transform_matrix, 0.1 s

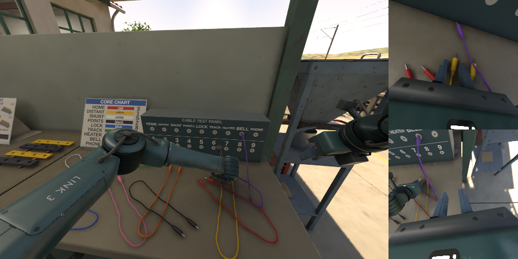R 481 -284 225, 59 10 -80, 17 -99 1, 26. L 595 -50 16, 64 4 -76, 5 -100 0, 26. Base. Camera 121 11 466, 90 11 -43, 12 -99 0
right matrix: 0.789 0.169 0.591 0.481 0.139 -0.986 0.097 -0.284 0.599 0.005 -0.801 0.225; gripper: 0.026
left matrix: 0.763 0.053 0.644 0.595 0.038 -0.999 0.038 -0.050 0.645 -0.005 -0.764 0.016; gripper: 0.026
base: 0.000 0.000 0.000

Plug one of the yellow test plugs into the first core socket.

left matrix: 0.763 0.053 0.644 0.595 0.038 -0.999 0.038 -0.050 0.645 -0.005 -0.764 0.014
